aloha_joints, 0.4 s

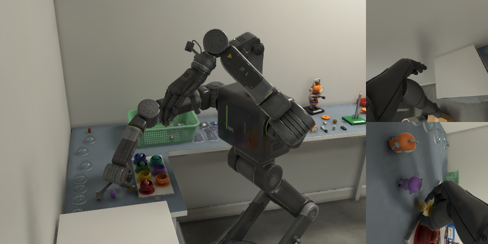R joints 90 9 -124 51 -81 113 -67, 466 -218 22, -65 -1 -76, 2 -100 1, 19, tips 15 23 124, 16 70 125, 6 44 74, -10 40 66, -21 39 60. L joints 129 37 -73 81 86 -106 44, 484 200 516, 0 0 -100, -100 0 0, 96, tips 15 12 123, 21 -106 124, 4 -106 125, -13 -107 122, -28 -104 102. Torso joints 272. Base. Camera 1013 1034 952, -49 -76 -42, -84 54 0
[2.245, 0.639, -1.275, 1.422, 1.506, -1.841, 0.773, 1.00, 0.015, 0.012, 0.123, 0.021, -0.106, 0.124, 0.004, -0.106, 0.125, -0.013, -0.107, 0.122, -0.028, -0.104, 0.102, 1.568, 0.162, -2.166, 0.888, -1.406, 1.970, -1.166, 0.20, 0.015, 0.023, 0.124, 0.016, 0.070, 0.125, 0.006, 0.044, 0.074, -0.010, 0.040, 0.066, -0.021, 0.039, 0.060, 0.272, 0.000, 0.000, 0.000]

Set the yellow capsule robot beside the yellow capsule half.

[2.245, 0.639, -1.275, 1.422, 1.506, -1.841, 0.774, 1.00, 0.015, 0.012, 0.123, 0.021, -0.106, 0.124, 0.004, -0.106, 0.125, -0.013, -0.107, 0.122, -0.028, -0.104, 0.102, 1.554, 0.155, -2.168, 0.873, -1.411, 1.962, -1.169, 0.19, 0.015, 0.025, 0.124, 0.015, 0.068, 0.125, 0.006, 0.044, 0.074, -0.010, 0.040, 0.066, -0.021, 0.039, 0.060, 0.272, 0.000, 0.000, 0.000]
